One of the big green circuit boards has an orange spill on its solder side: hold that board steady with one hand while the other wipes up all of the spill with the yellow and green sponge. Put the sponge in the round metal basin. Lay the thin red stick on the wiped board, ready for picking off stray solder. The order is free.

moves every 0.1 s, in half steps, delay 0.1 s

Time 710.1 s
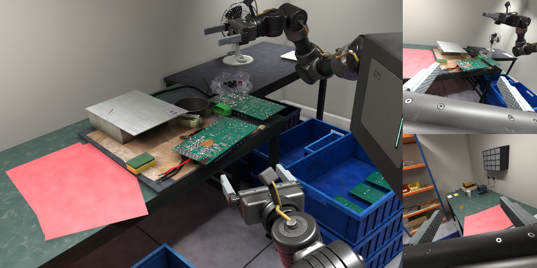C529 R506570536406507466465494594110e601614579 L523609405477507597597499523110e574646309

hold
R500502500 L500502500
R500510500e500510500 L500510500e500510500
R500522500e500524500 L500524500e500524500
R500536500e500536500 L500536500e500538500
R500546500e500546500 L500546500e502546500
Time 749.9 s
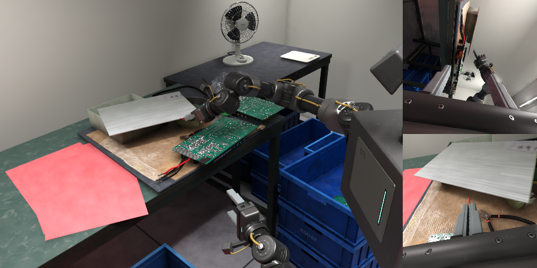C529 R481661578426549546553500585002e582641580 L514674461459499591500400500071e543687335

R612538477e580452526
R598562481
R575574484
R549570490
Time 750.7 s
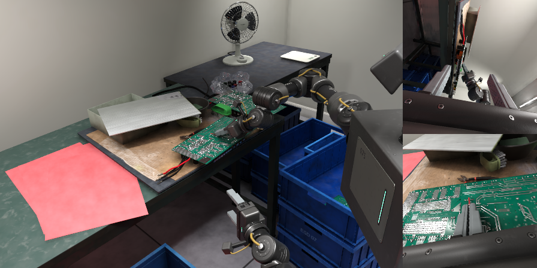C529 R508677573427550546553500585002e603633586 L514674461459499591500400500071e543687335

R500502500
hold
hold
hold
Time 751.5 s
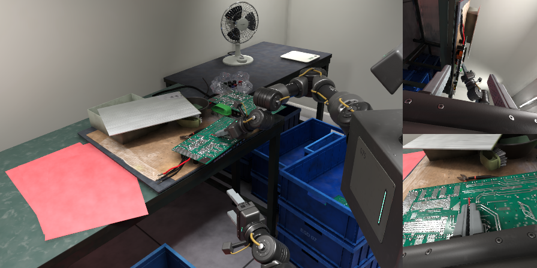C529 R509678572426550546553500585010e604632586 L515674461459499591500400500071e543687335

hold
hold
R500496500
R502488498
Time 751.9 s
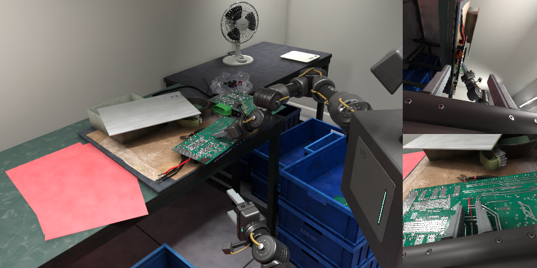C529 R509678572426550546553500585022e604632586 L515674461459499591500400500071e543687335

R505472493498500500515
R511454491
R513450490500500500528
R511458493e480488499
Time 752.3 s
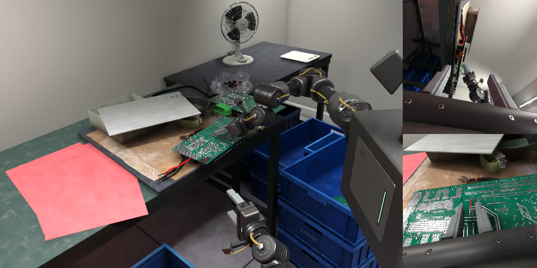C529 R510673571426550545553501585027e602632586 L514674461459499591500400500071e543687335

R508474497e486486498
hold
R502496502
hold
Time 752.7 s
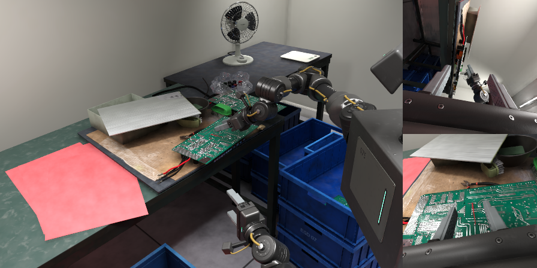C529 R511667570426550546553500585050e600630586 L514674461459499591500400500071e543687335

hold
R499500506496500501500
R496498515490500503500
R492496531481500509500
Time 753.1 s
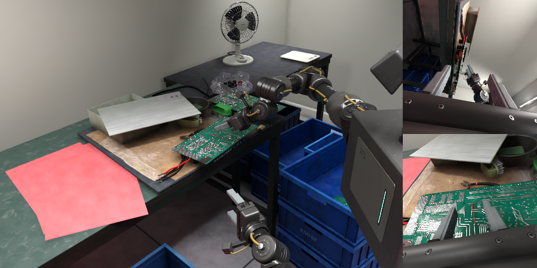C529 R511668571426550545553501585050e601630586 L514674461459499591500400500071e543687335

R488492544474500514500
R483488557468498518500
R480484563466498521500
R480482567464498521500
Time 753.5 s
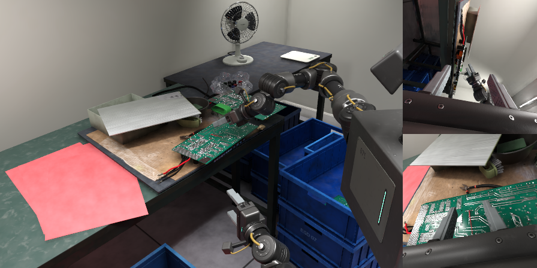C529 R509667578423552538553517583050e615627587 L515674461459499591500400500071e543687335

R481484569462498521500
R481486569462498521500
R481484569462498521500
R480484567462498521500
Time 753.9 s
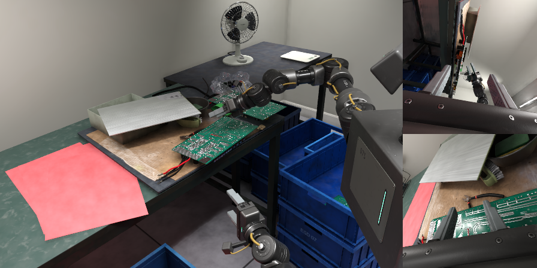C529 R505664591417549526548542577050e625624586 L514674461459499591500400500071e543687335

R482484567462498519500
R480484567464500519500
R480484567464500519500
R480484567464500521500
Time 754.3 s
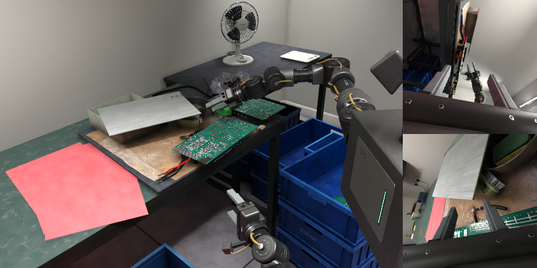C529 R501661603411543514541565564050e625624586 L514674461459499591500400500071e543687335

R482486565462500521503
R482486563462500519500
R481488557462500519511
R480492545464500519500
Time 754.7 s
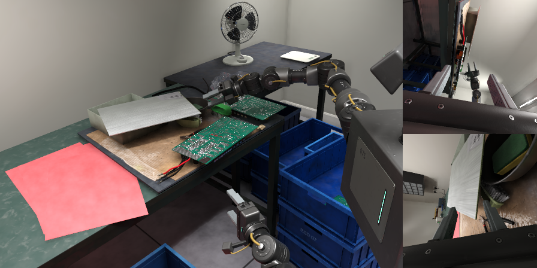C529 R498659616406534504532583546050e621626587 L514674461459500591500400500071e543687335

R480496533464500519524
R480500519464500519500
R481502509464500519530
R482506500466500519500
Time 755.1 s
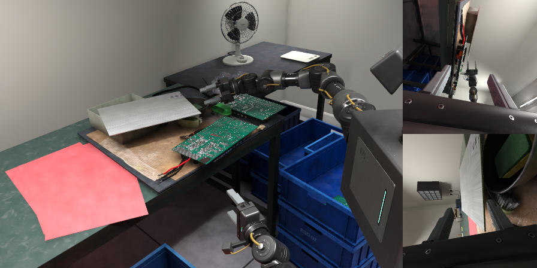C529 R494658623403522497521595524070e614629587 L514674461459500591500400500071e543687335

R484506498468500518506
R488504498476500513500
R492502497483500508500
R496500499
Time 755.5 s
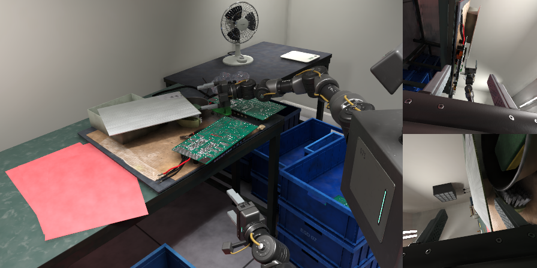C529 R491659623401511493511599504090e608633587 L514674461459500591500400500071e543687335

hold
hold
hold
R488500500
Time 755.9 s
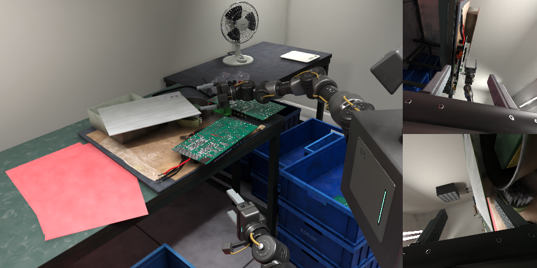C529 R490659622401509493509600501090e607633586 L514674461459499591500400500071e543687335

R471502498
R453504496
R443506493
R447504495
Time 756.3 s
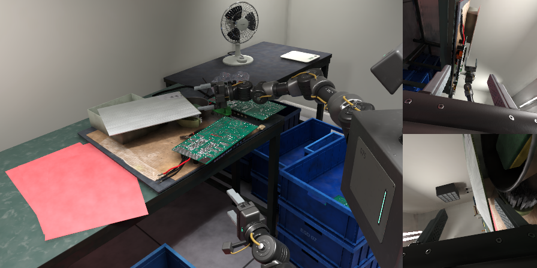C529 R486659622401509493509600501090e603635586 L514674461459499591500400500071e543687335

R457502496
R476500499
hold
hold
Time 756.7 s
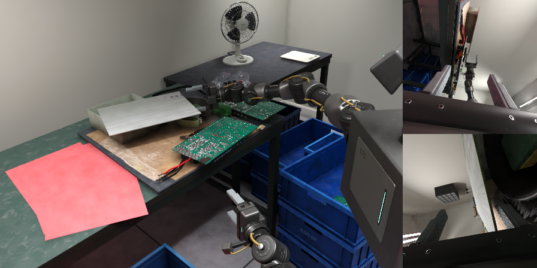C529 R478660621401509493509600501090e595638585 L514674461459499591500400500071e543687335

R502498500500500500460
R500500500500500500460
R500500498500500500460
R500500498500500500460
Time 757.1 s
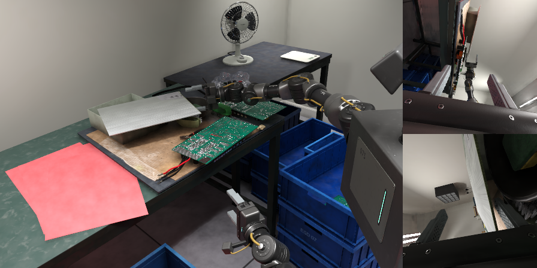C529 R478660622401509493509600501085e595638585 L514674461459499591500400500071e543687335

R500498500500500500460
R500498500500500500460
R500500500500500500460
hold
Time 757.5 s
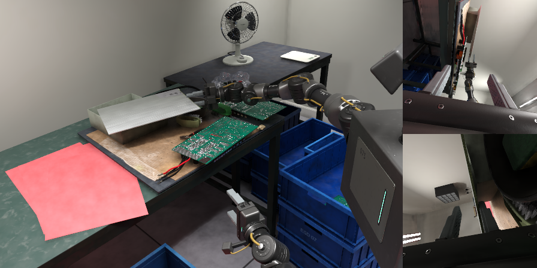C529 R477660621401509493509600501027e595638584 L514674461459499591500400500071e543687335

hold
hold
hold
hold
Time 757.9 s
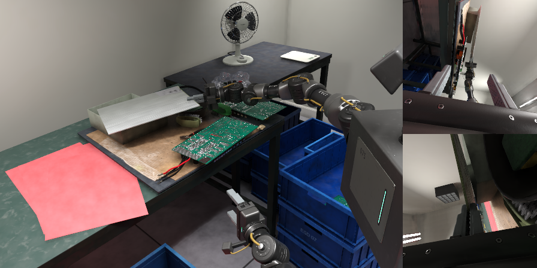C529 R477660621401509493509600501003e595638584 L514674461459499591500400500071e543687335

R500488500500500500500
R500480498500502500500
R496476488500508500500
R491480475500516502500
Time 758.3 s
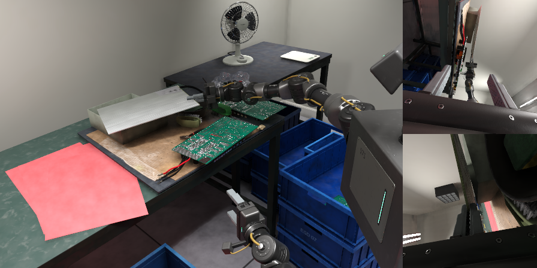C529 R477659622401509493509600501003e595637585 L514674461459500591500400500071e543687335

R487486463500524502500
R484494458500526502500
R484496458500526502500
R482498458500526502500
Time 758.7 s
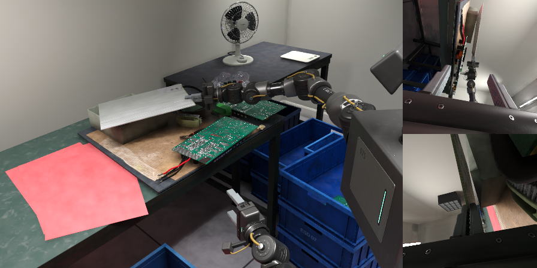C529 R475656616401509508509600500003e601634586 L514674461459499591500400500071e543687335

R480498458500528502500
R478498456498528502500e477498497 Le500500500
R474498457498528502500
R471496459500528502500
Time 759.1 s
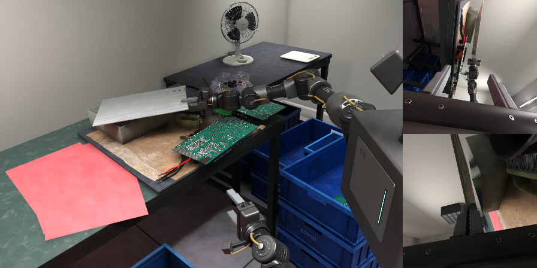C529 R472657608404509526509600498003e600634586 L514674461459499591500400500071e543687335

R469500460500528500500
R469500460500528502500
R467498462500530502500
R465498462500530502500
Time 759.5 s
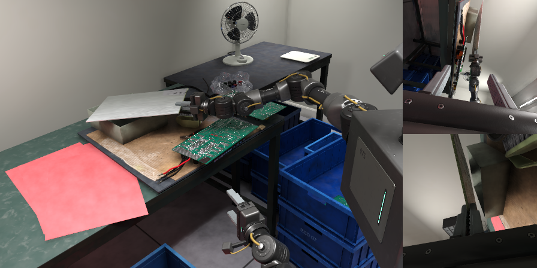C529 R466656601411509544508600496003e591635584 L514674461459500591500400500071e543687335

R461498465500530500500
R459498467500528500500
R457498467500528500500
R455498467500528502500
